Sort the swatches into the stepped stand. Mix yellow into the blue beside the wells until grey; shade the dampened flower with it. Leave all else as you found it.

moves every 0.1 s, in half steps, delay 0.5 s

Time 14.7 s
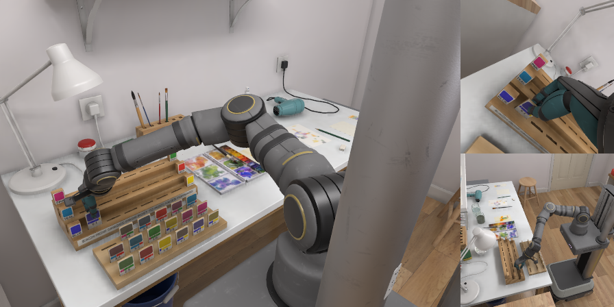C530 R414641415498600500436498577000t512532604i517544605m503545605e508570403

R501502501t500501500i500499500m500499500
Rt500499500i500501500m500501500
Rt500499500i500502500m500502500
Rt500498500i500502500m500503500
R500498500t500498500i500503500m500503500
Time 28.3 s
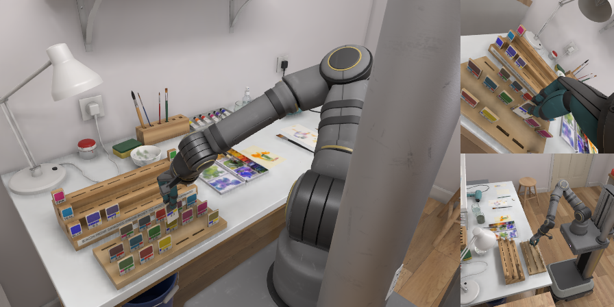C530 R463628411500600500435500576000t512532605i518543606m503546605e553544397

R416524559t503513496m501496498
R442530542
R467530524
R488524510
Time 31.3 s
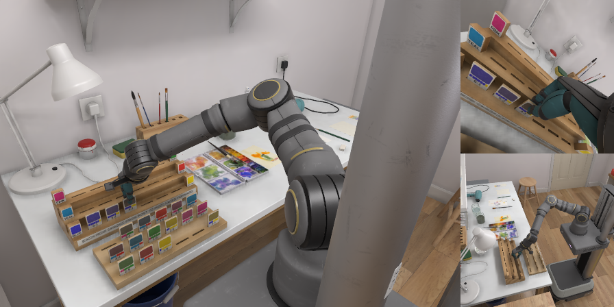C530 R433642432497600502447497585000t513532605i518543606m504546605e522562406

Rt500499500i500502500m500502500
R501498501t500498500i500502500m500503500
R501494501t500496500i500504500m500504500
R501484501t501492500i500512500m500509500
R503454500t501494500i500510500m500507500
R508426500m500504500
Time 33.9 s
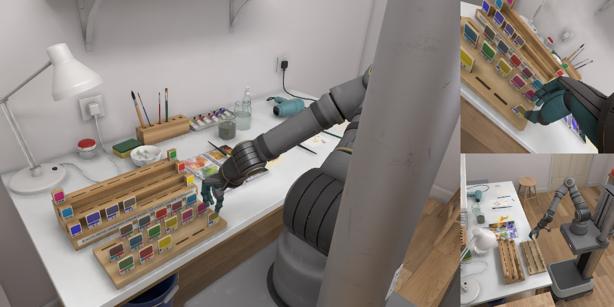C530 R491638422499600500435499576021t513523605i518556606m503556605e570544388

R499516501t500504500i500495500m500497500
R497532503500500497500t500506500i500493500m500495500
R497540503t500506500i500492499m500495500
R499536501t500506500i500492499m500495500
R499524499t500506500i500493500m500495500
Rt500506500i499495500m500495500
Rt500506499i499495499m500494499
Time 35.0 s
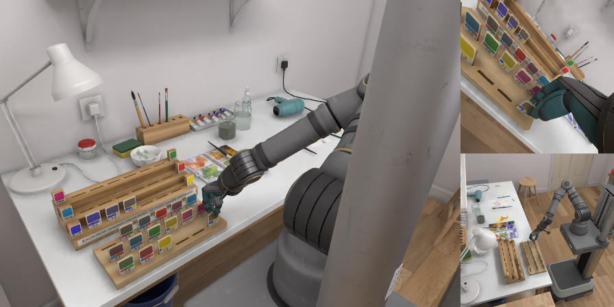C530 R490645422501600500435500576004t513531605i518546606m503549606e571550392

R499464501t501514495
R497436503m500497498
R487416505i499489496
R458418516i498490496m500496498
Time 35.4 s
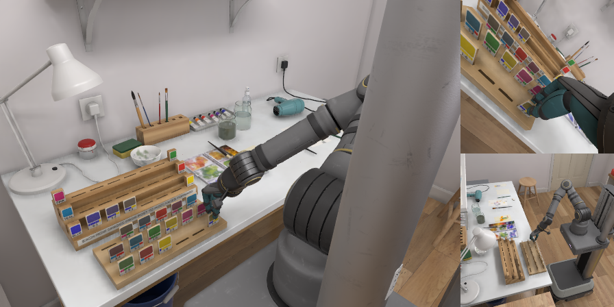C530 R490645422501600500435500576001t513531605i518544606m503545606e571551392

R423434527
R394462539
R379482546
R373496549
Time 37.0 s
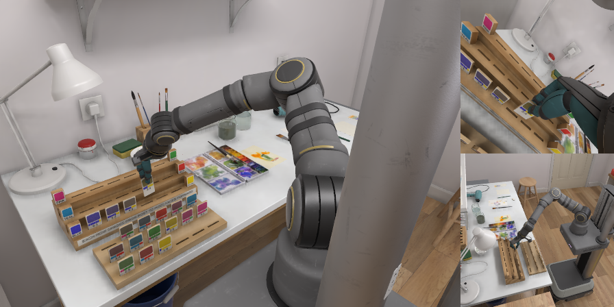C530 R442632440501600499434501575000t512533605i517544606m503547605e531552404

hold
hold
R501500499500502500500
R504504496500504503500
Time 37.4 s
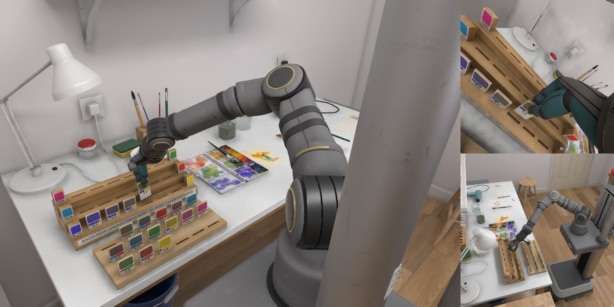C530 R440635441500600500434500576000t512533605i517544606m503546605e528555405

R507506493502508504500
R508508491502510507500
R508508491503510508500
R508510491502510507500
R505512494
R503514497
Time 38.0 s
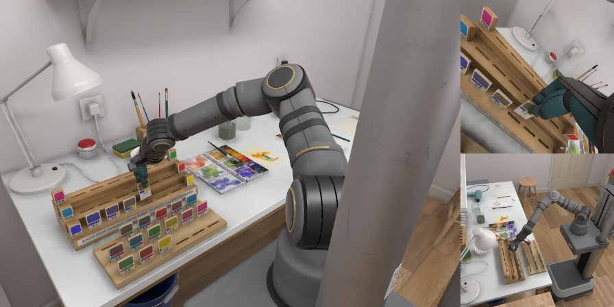C530 R440635441500600500435500576000t512533605i517544606m503546605e528555405

R501514499
R500514500
R500514500
R500514500
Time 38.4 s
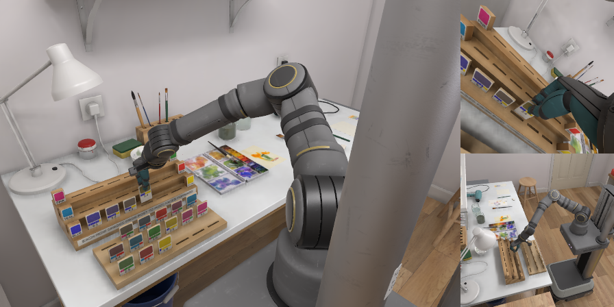C530 R442637440496600502440496580000t512533605i517544606m503546605e530554405

R501512501
R501508501
hold
hold
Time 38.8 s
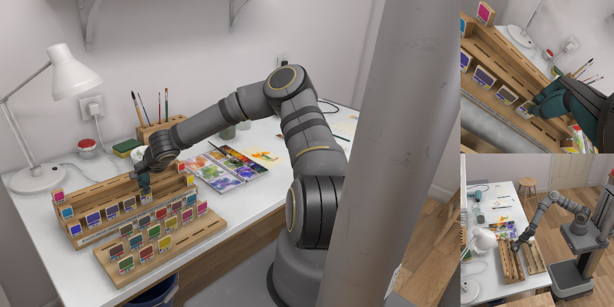C530 R442639439495600502441496580000t512533605i517544606m503546605e529555405

R500500500
hold
Rt503511496i500492497m500498499
R500500500t501505499i500497499m500499500
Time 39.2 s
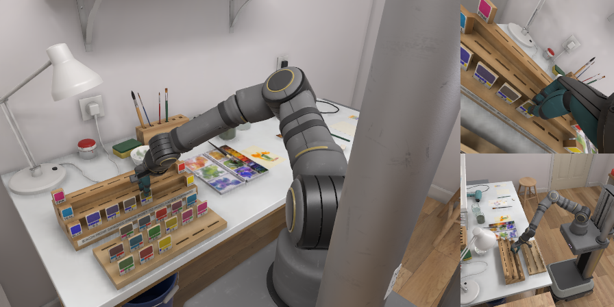C530 R442641439495600502441496581000t512533605i517544606m503546605e529557406

Rt500499500i500501500m500501500
R500502500
Rt500498500i499501500m500502500
Rt500498500i499502500m500503500
Rt500496500i500505500m500505500
R500494500t500492499i500510499m500509500
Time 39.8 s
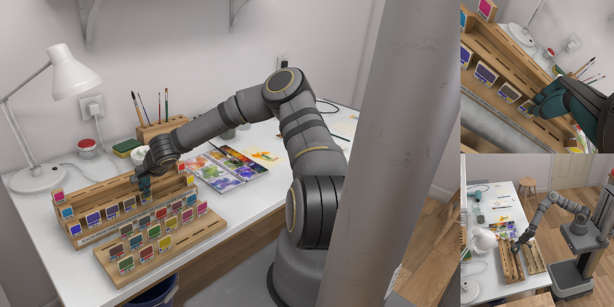C530 R442642439495600502441496580001t512532605i517545606m503547605e529557406

R500488500i501509499m500506500
R501460499i501505499m500503500
R503432497t501498500i501502500e518462486
R522428476500498500500e535450480
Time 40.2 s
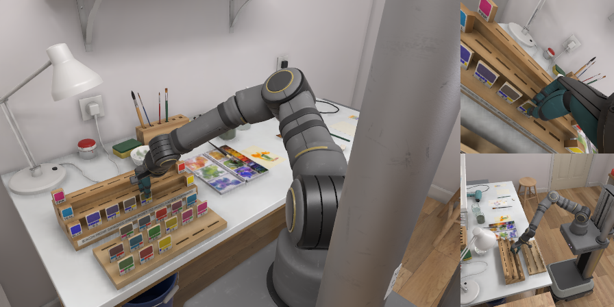C530 R442642439495600502441496580006t512530605i516547606m503549605e529557406

R545444451500496497500e547444475
R568480426498492496500e556450475
R578514412497492494500e556462478
R581538409497492494500e553478484
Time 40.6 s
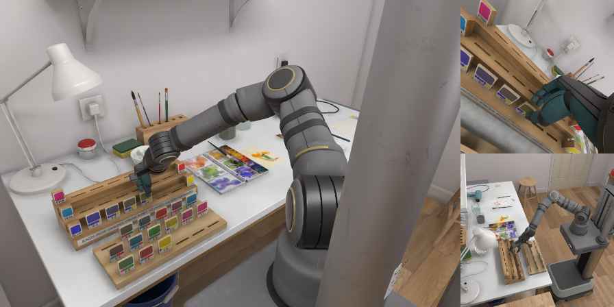C530 R442639439495600502441496580020t512523604i517556605m503556605e529556405

R578544412497492494500e548490489
R563538428498492496500
R546528447498494496500
R527518468
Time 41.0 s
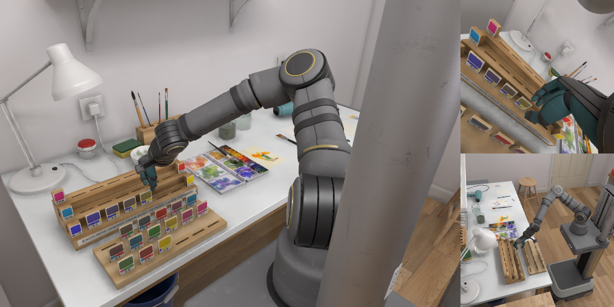C530 R449631431496600502439496579021t513523604i518556605m503556605e536547402

hold
hold
hold
hold
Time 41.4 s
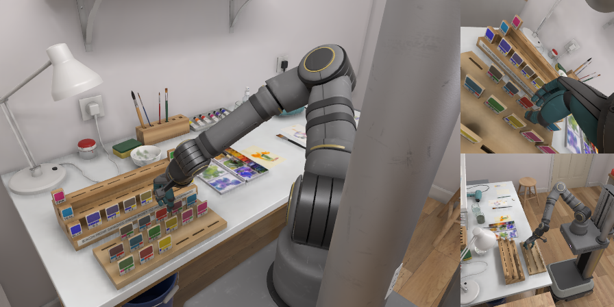C530 R461637418498600501435498576021t513523604i518556605m503556605e544544400

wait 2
R500516503t500505500i500496500m500496500
R499532504499500499500i500495500m500495500
R499540504t500505500i500495500m500495500
R499536501t500504500i500495500m500495500
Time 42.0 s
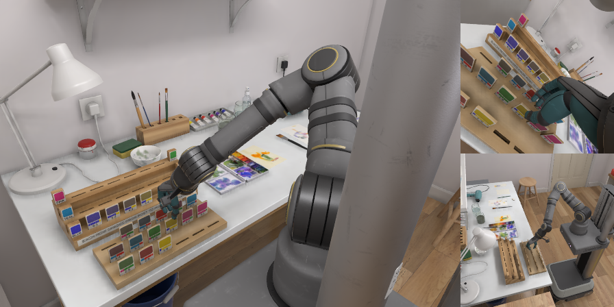C530 R464639415500600501434499576021t513523604i518556605m503556605e546545399

R500522500t500504500i500495500m500495500
Rt500504500i500494500m500495500
Rt500504500i500494500m500495500
Rt500504500i500494500m500495500
Rt500502499i500498499m500499499
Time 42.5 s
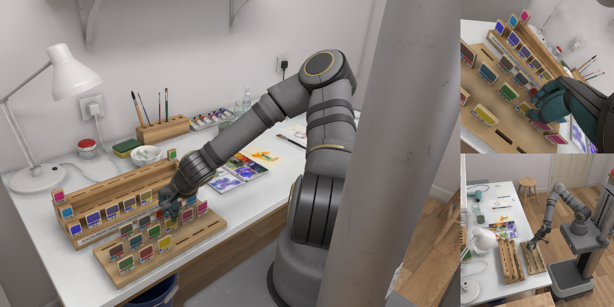C530 R463642415500600500434500575012t513527604i518552605m503552605e545547401

R500498500t500506498i500496498m501499499
R501486501t501511496i499495497m501498498
R501468501t501513495i499495497
R500442500t501514496i499494498m500496499
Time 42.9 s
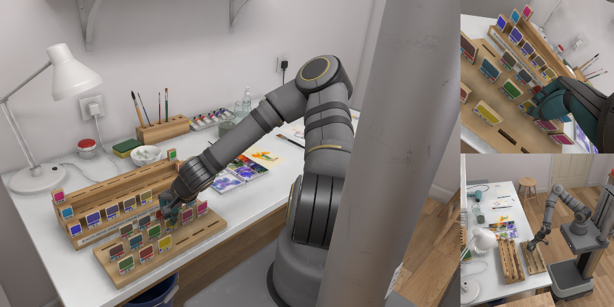C530 R463645415500600500434500576002t513531605i518546606m503546605e544550403

R497424506i500494497
R488418527t502513496
R478426553
R467452584
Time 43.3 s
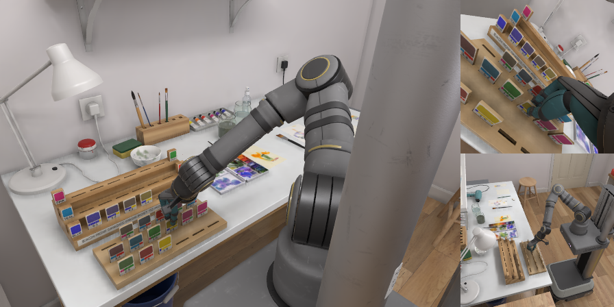C530 R463645415500600500434500576000t513531605i518543606m504544605e544549402

R459482601
R454504612e468546535
R454516615e465560541
R457520609
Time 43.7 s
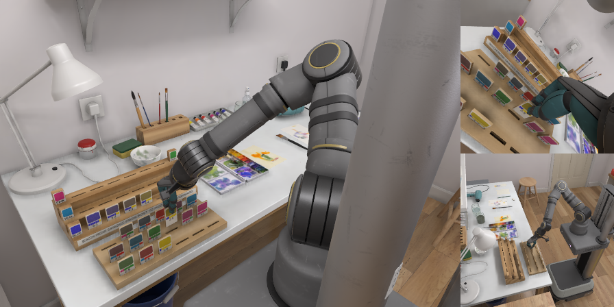C530 R463634416500600500434500576000t512531605i518542605m504544606e546541397

R465522598
R475526569
R486528542
R494522519
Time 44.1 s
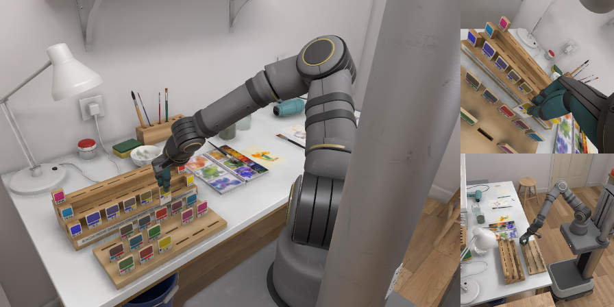C530 R457629431500600500434501576000t512531605i518542605m504544606e542541398

hold
hold
hold
hold
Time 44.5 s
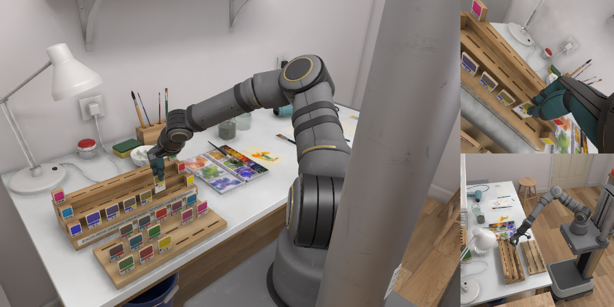C530 R451632447500600499434501575000t512531605i518542605m504544606e536551404

hold
hold
R503502500500502500500t503513495i499495498m500495497
R504504498503506500500
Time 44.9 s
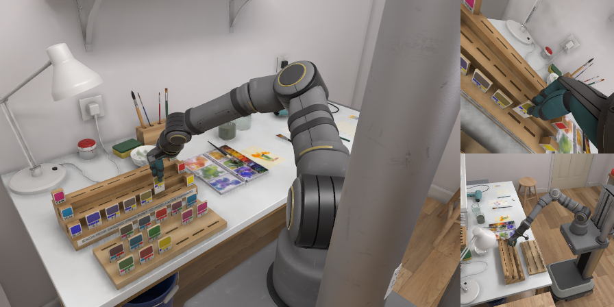C530 R450635449500600500434500575000t512531605i518542605m504544606e534553405

R507508495504510498500
R508510494504514498500
R507510493504514498500
R507510495504512498500
R504512498
R503514500
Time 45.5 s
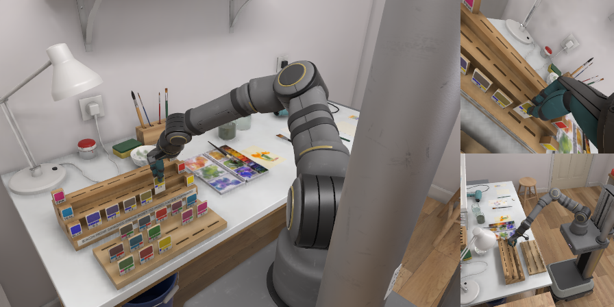C530 R450635449500600500435500576000t513531605i518542605m503544605e534553405

R500514500
R500514500
R500514500
R500518500
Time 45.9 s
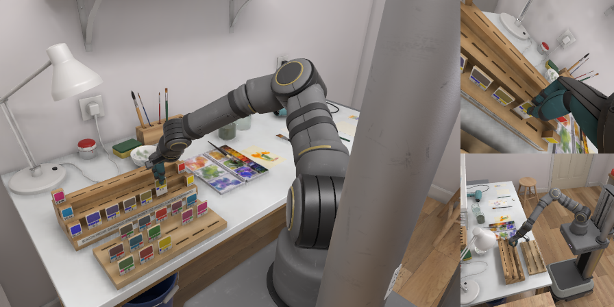C530 R451637448501600503441499581000t513531605i517542605m503544605e533552404

R501498501m500497499
hold
hold
hold
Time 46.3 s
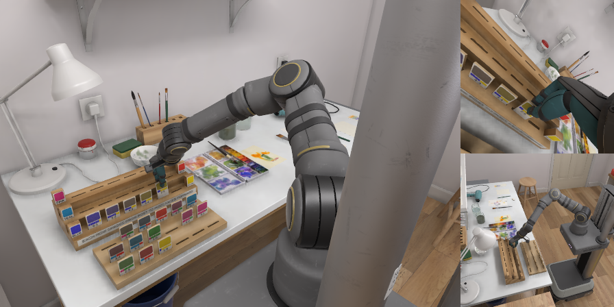C530 R451639448501600503442498582000t513531605i517542605m503543605e532553404

hold
hold
R497490503
R495480506
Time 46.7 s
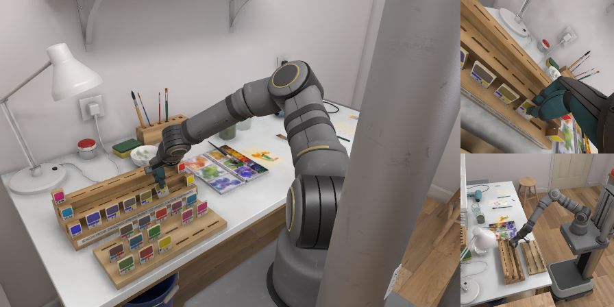C530 R451640448502600503442498582000t514531605i517542605m503544605e532553404

R493474507499500499500
R493474507
hold
hold
Rt500514495i500496498
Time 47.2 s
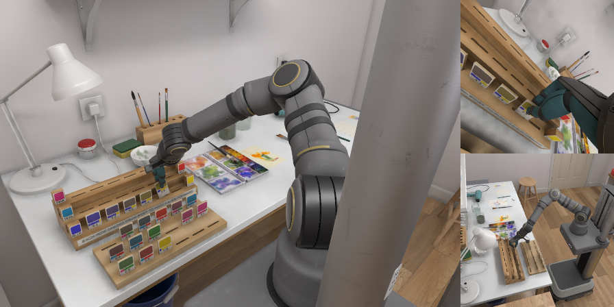C530 R451639448502600503442498582000t514531605i517542605m503544605e532553404

hold
hold
hold
hold
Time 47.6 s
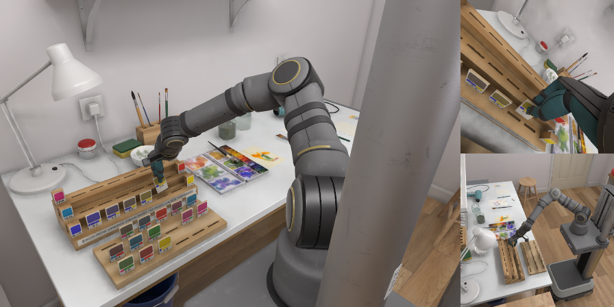C530 R450635449502600503442499582000t514531605i517542605m503543605e531551404

R503500500499500501500
R504504498495498506500
R506508497492496512500
R506512497491494513500
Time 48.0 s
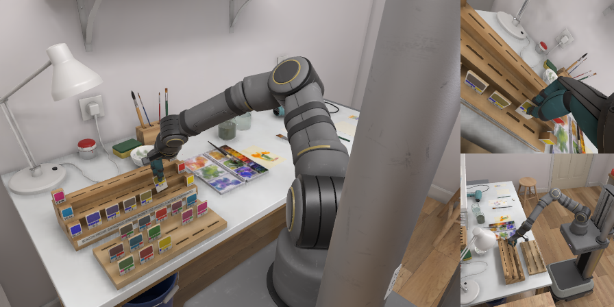C530 R450635449502600503442499582000t513531605i518542605m503544605e531551404

R506512497489492515500
R506514497489492515500
R506514497491494513500
R504514498
R503514500
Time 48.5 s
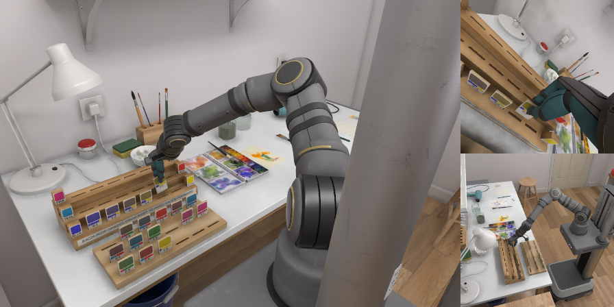C530 R451636449498600500441499581000t513531605i518542605m503544605e533552404

R501514499
R500514500
R500514500
R501514501
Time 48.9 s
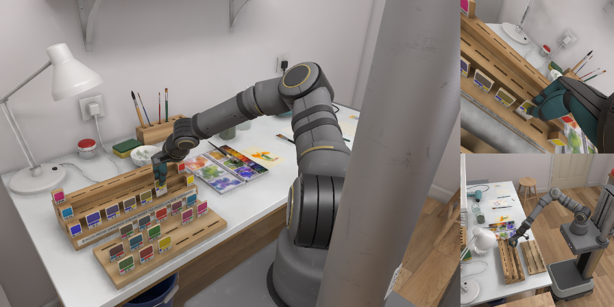C530 R451638448491599494438499578000t513531605i518542605m503544605e537554405

R501512501
hold
hold
hold
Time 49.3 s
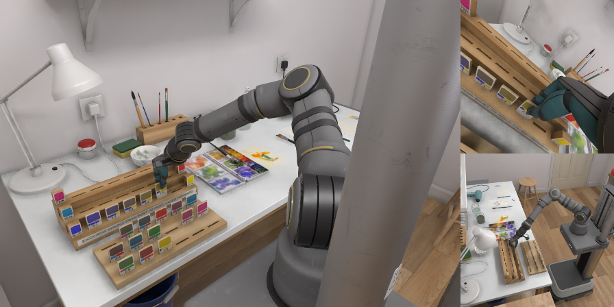C530 R451640448490599493438499578000t513531605i518542605m503544605e537555405

R500500500t500513496i500498499
R500502500t500506498m500498499
Rt500499500i500501500m500501500
R500502500
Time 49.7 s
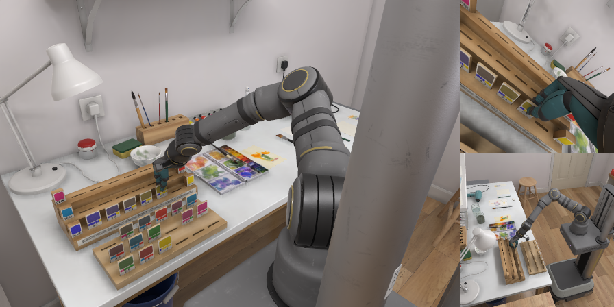C530 R452642448490599493438499578000t513531605i518542605m503544605e537556406

Rt500499500i500503501m500502500
R500498500t500499500i500504501m500503500
R500494500t500497500i500508502m500504500
R500484500t500492499i500514500m500510500e507496498
R501458499t500493499i500511500e511484494
R502434491t500497499i500508498
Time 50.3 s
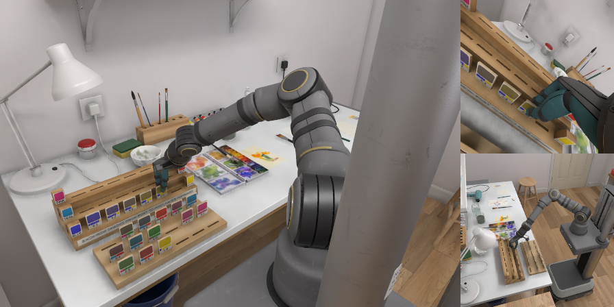C530 R451643448490599493438499578002t513528605i518542605m503544605e537557406

R508430464500498497500t500501500i500503499m501502500
R512442430501498496500
R520472401503496494500
R525500384504496493500e514452470
